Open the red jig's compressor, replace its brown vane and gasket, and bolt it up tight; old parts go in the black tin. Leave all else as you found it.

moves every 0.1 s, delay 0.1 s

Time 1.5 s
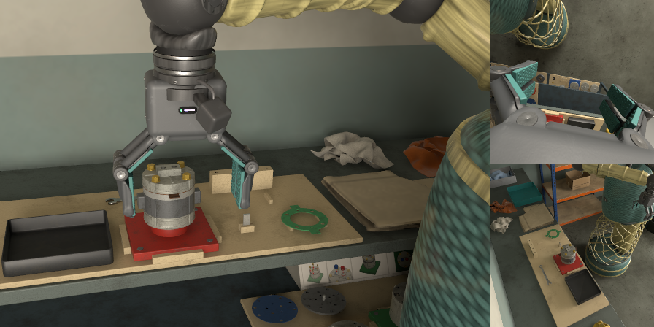C523 R484581401501600500402501480112e566528490

hold
B502500504
B507500514
B513500528
B518501541
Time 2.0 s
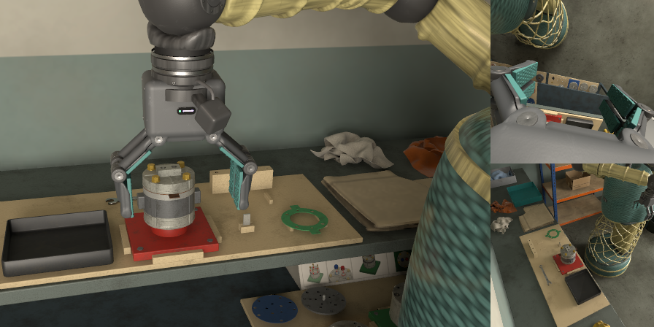C523 R483581399501600500403501477112e563528491

R499500500 B524501552
B528502560
R500500500 B531502568
B533502570
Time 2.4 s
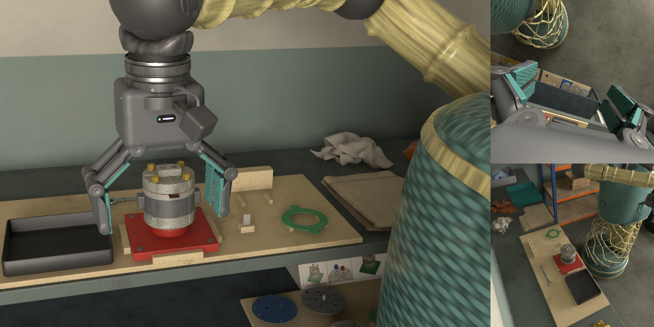C523 R477581391501600500408501461112e543528494

B534502572
B533502572
B531502567
R500500499 B528502559
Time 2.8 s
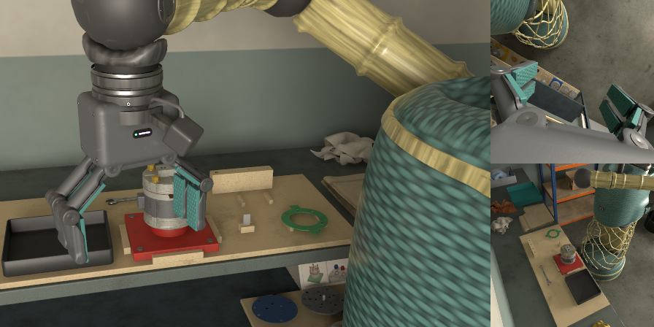C523 R473581380501600500419501442112e515528495

B523501549
B518501536
B512501524
R500500500 B505500511
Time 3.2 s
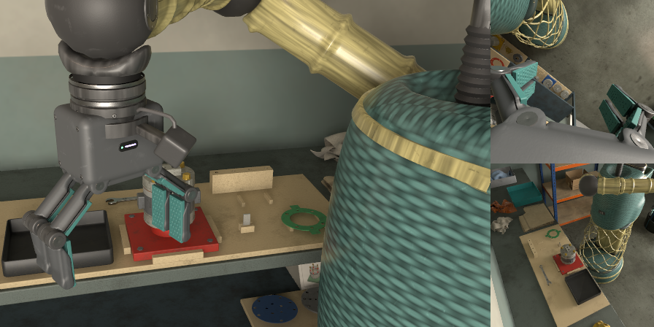C523 R471581373501600500427501431112e494528492

R501500501
hold
hold
R499500500
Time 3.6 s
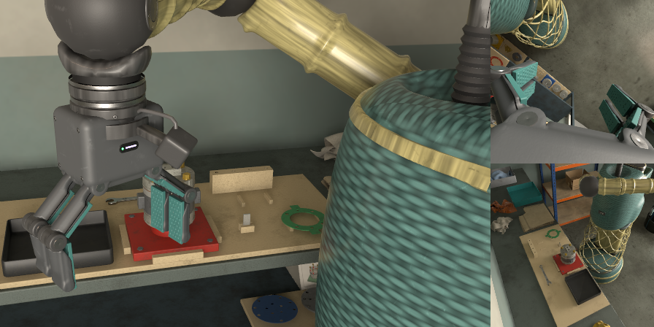C523 R471581372501600500428501431112e492528491

hold
hold
hold
hold
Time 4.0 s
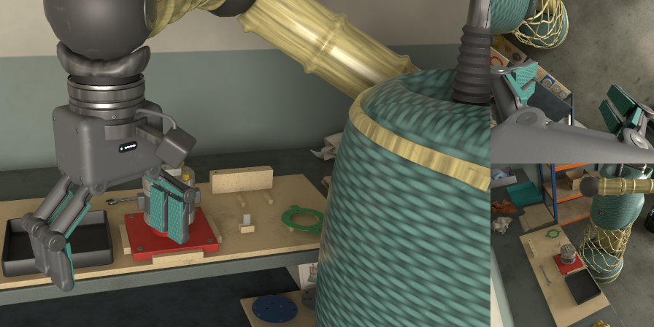C523 R471581372501600500428501431112e492528491

hold
R500500500500501500500
R499501501500502500500
R499503503501504500500
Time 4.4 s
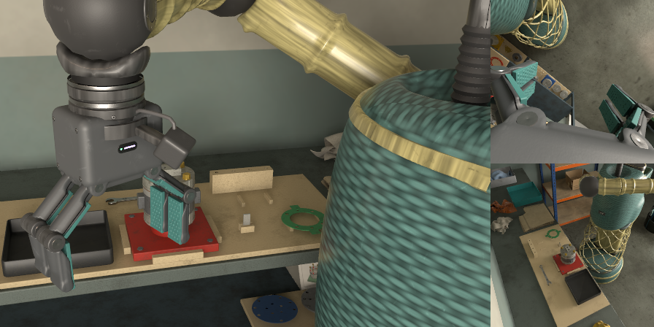C523 R470581372501600500427501431112e492528491

R498504504501506499500
R498505505501508499500
R497506506501509500500
R497507507501511500500
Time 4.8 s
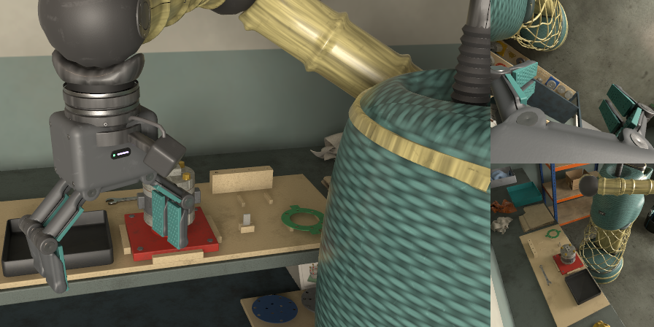C523 R469584374502600502421502439112e493527492

R496508509502513499500
R495509510502515499500e506492503
R495510511502516499500e507491503
R495511513502518499500
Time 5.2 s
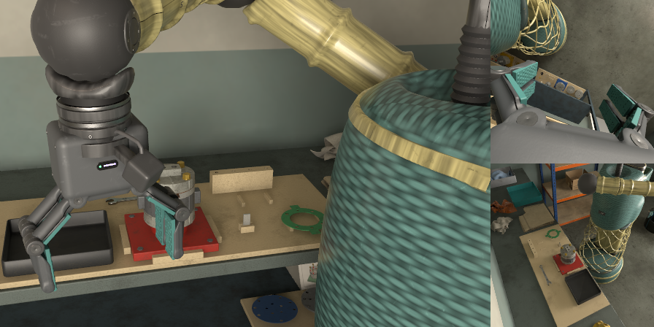C523 R467587378503600504410505457112e495525493

R494511514503520500500
R494511516503521500500
R494512517503522500500
R493512519503524500500
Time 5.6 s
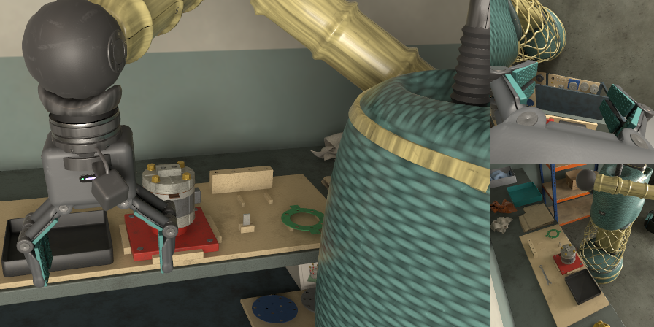C523 R465593385506600507401506487112e498521495

R493512521503526500500
R493512522503527500500
R492512524504528500500e512486504
R492512526504529501500e513485504
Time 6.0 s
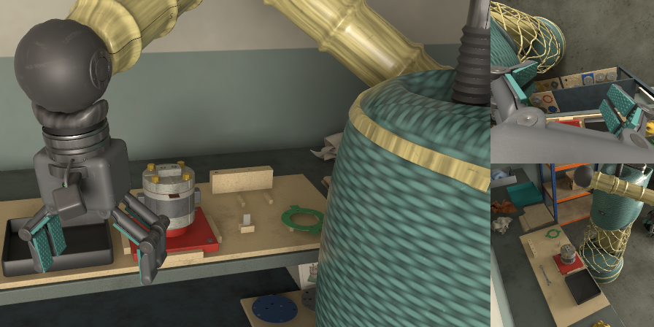C523 R461598394509599509404506528112e501518498

R492512527504530501500
R493511528504532501500
R492510530505533502500
R493509530505533502500
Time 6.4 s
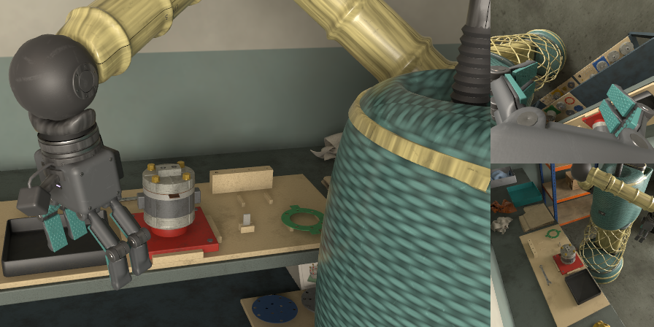C523 R457604407512599511428501570112e507512501

R493508532505534502500
R494508534505535503500e515488507
R494507535505535503500
R495505535505535503500
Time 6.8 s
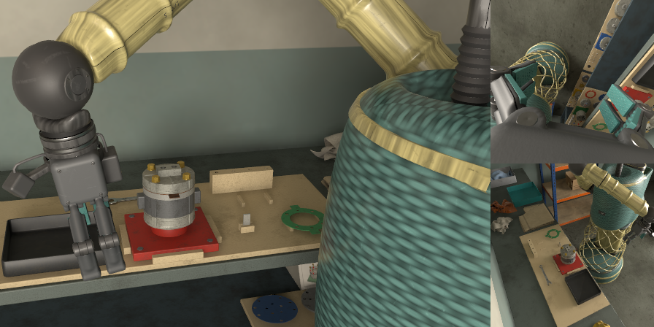C523 R454608421514598511474493596112e513506504

R495505536505536503500
R496504537505536503500e516488506
R496503538505536503500e516489507
R497502538505537504500e517488505
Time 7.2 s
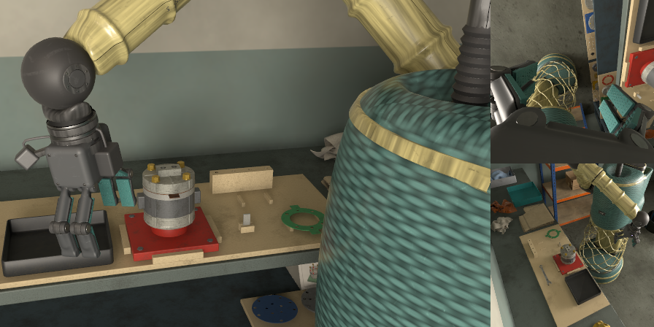C523 R451610437516598510529486595112e520500506

R498501537505537504500e518488504
R499500537504536504500e518488504
R499499538504535504500e518489504
R500499537504535503500e517489503
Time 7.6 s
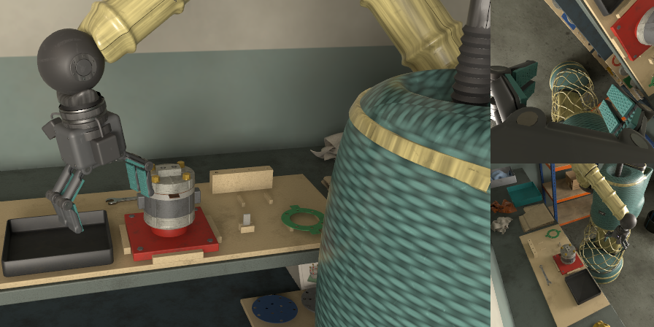C523 R450610454515599508576484563112e528495509

R501498536504535503500e517489503
R501497535504534504500e517489503
R502497535503533504500e518490503
R503496534502532503500e517491502
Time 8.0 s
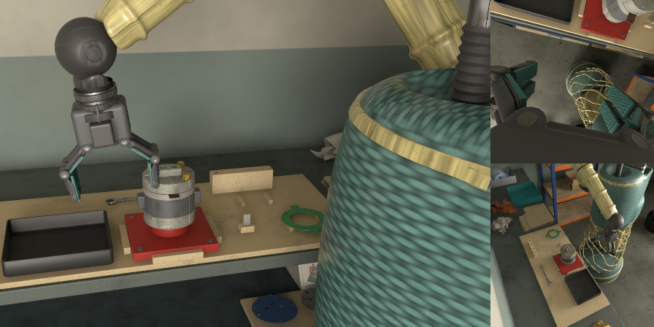C523 R449609470513599505598487514112e536491511

R503496533503531503500e517491501
R504495532503530503500e516492502
R505495531502529503500e516492502
R505495529501528503500e515492501
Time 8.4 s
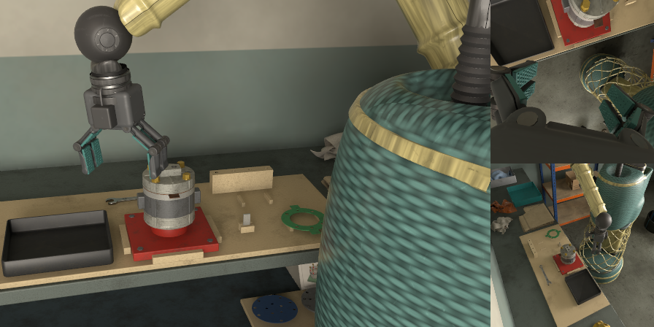C523 R451607485510599503594492466112e543487513

R504496527501526503500e514494501
R504495526502525503500e514494501
R505495524501523503500e513494501
R505496522501521502500e512495501
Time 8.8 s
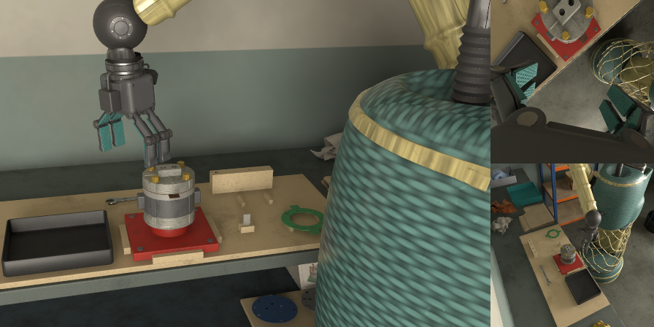C523 R452605497506600501573497432112e550484514

R505496520501519502500e511496501
R504496518500518502500e511496500
R505496517500516502500e509496500
R505497515500514502500e508497500
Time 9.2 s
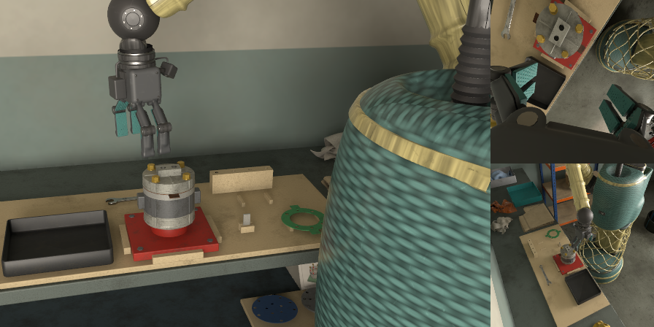C523 R454604506503600500550499413112e555482514

R504497513500512501500e507497500
R503498510500510501500e505498500
R502498508500509501500e504498500
R502499506500506501500e503499500
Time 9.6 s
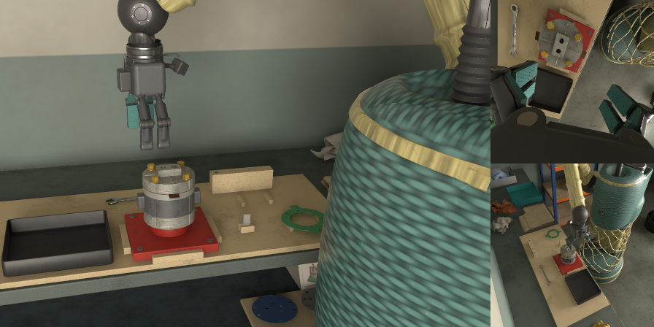C523 R456603512501600500534499406112e558481515

R501499504501504500500e502499500
Re501500500
R500500500500500500500
hold
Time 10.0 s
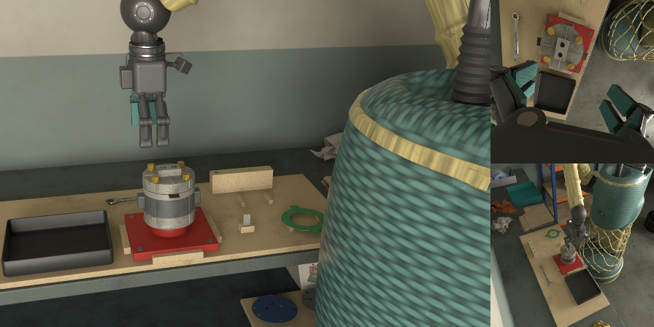C523 R456602513500600500529500404112e559481515

hold
hold
R498506500500500500477
R497513500500500500460
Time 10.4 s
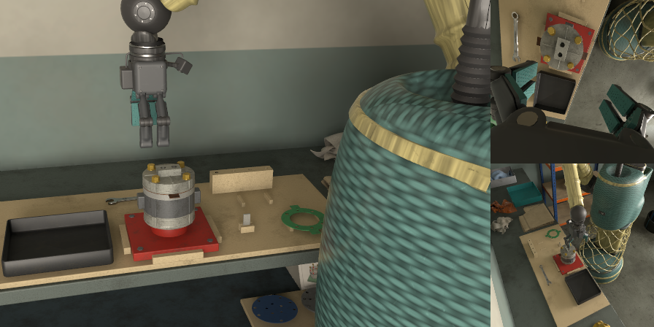C523 R456603513500600500529500404112e559481515

R497516501500500500460
R497516501500501500460
R497516501500501500470
R496517502500500500462
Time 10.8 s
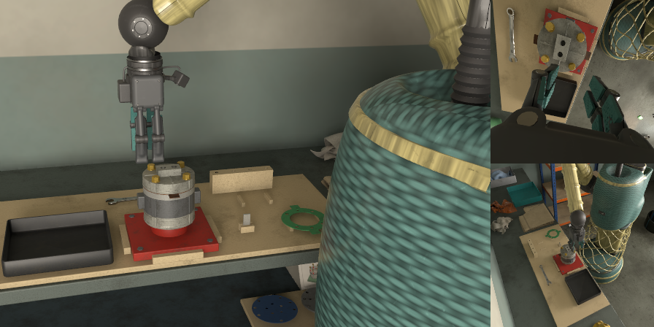C523 R455610514500600500528500404051e555483516

R496516502
R497514501
R499508500
hold
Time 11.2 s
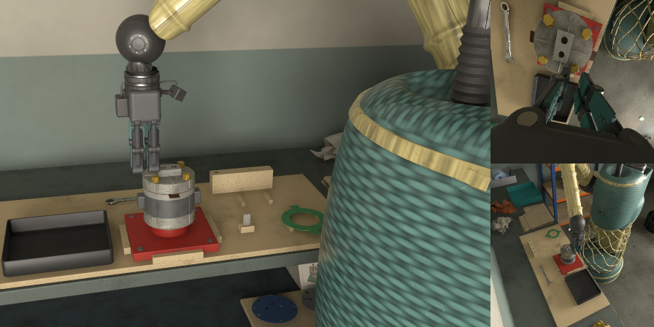C523 R453616514501600500528500404019e550486517

hold
hold
hold
R501502496500478501500
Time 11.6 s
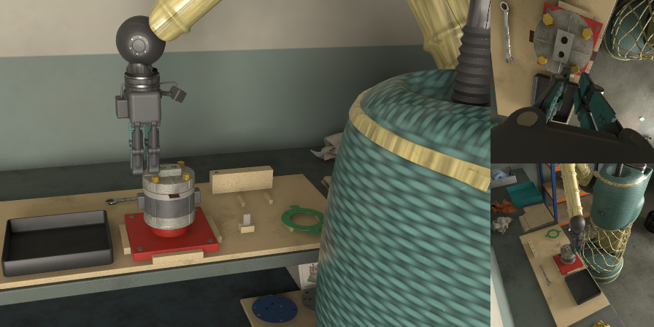C523 R453617515500600500528500404019e550486517

R503503492500456501500
R506504493500449500500
R506503495500453500500
R504505496500471500500
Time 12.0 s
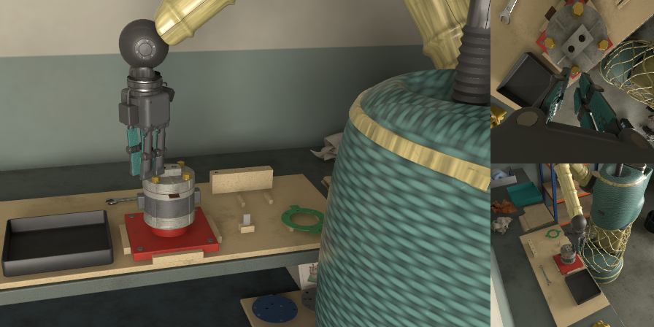C523 R455618512500600500579500438019e553491529

R502506498500490500500
R500506499
R499506500
R500505500
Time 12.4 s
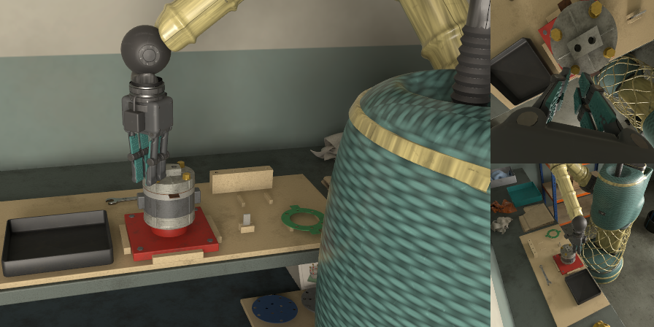C523 R456620511500600500588500453019e554495534

R500504500500500500489
hold
hold
hold
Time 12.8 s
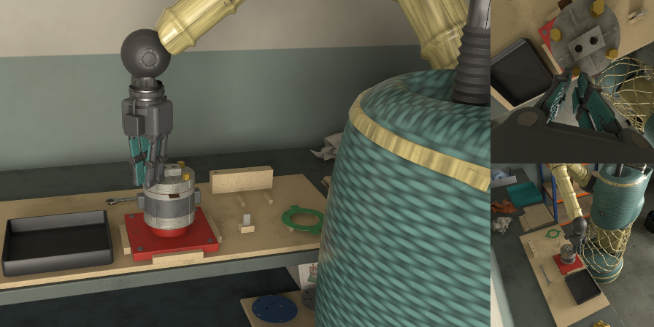C523 R456622511500600500588500453013e553495534

R501500499500499500500
R502500499500489500500
R504500498500478500500
R506500498500473500500
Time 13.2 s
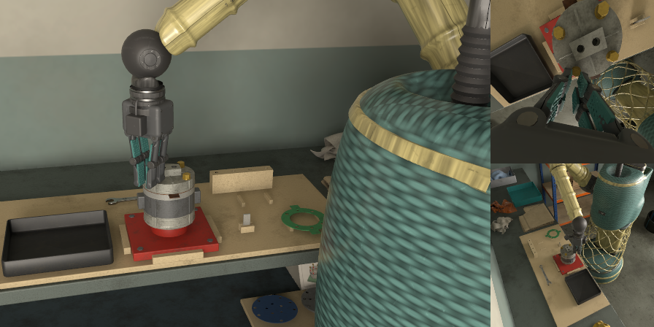C523 R456622511500600500593500464013e554496536

R505500499500475500500
R503500499500485500500
hold
hold
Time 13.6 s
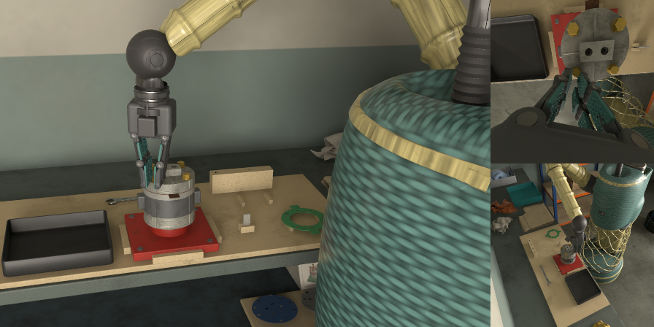C523 R458622511499600500600501492012e556500542

R503500500500488499500
R505500500500475499500
R506500501499471500500
R506500501499471500500
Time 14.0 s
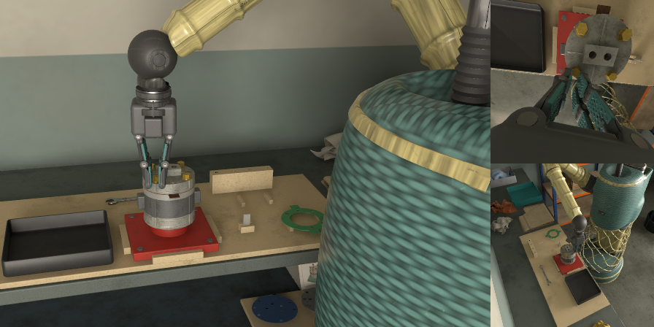C523 R459622511500600500599500517012e558503545

R505500502500472500500
R505500502500471500500
R505500503500471500500
R504500503500477500510
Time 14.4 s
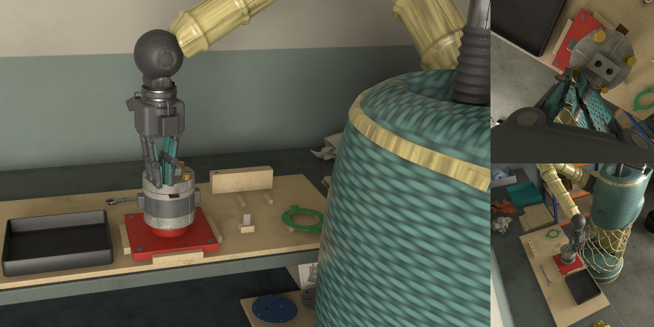C523 R461622512500600500582500558012e561509553

R499500499500507499507
R494500495500538499500
R490499494500553500500
R489499496500556500500e484471464
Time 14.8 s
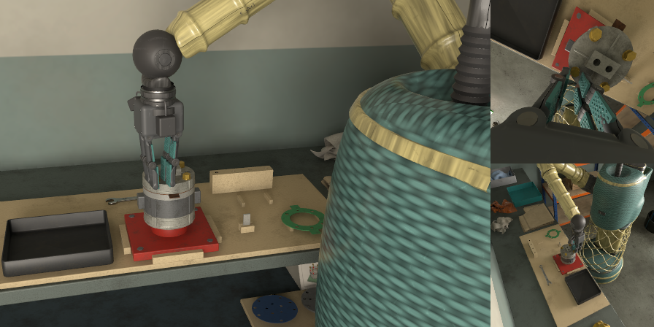C523 R460622511500600500593500536019e560508552

R490500501500557500500
R489500503500557500500
R490499504500557500500
R492499506500557500500
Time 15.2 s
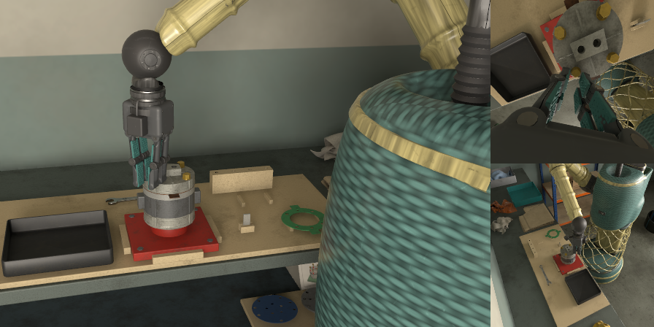C523 R456622511500600500588500452019e554496536

R493499507500556500500
R495500508500551500488
R499500502500512500500
R503499494500467500500
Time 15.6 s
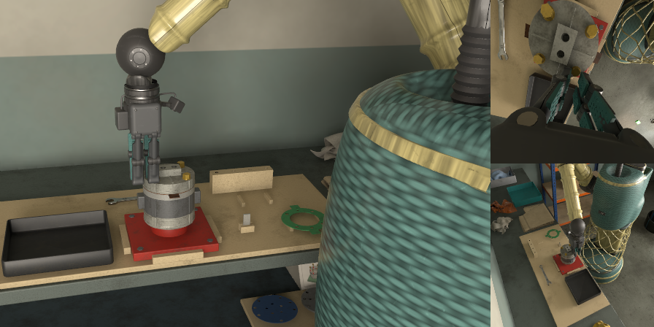C523 R453622514500600500532500405013e548488520

R507499491500445500500
R509499492500440500500
R510499494499440500500e518523542
R511499497499441500500
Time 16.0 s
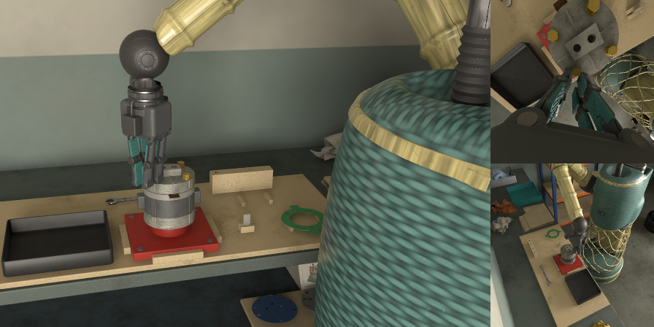C523 R456622511500600501590500457012e552494533

R511499500499442500500
R511499502500442500500
R510499505500443500500
R508499506500447500510
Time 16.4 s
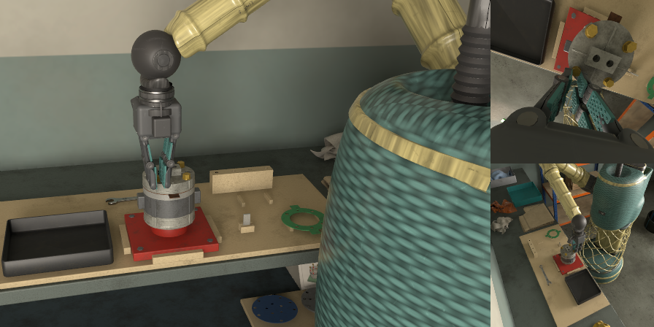C523 R461622511500600500590500543012e559506549

R503499503500479500507
R496499498500522499500
R491499493500548499500
R490499494500555499500
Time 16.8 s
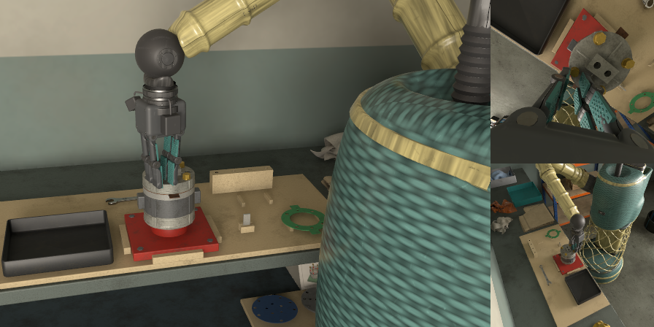C523 R461622512500600500587500549019e561510554

R491500498500556500500
R490500502500558500500
R489500503500559500500
R490500504500558500500
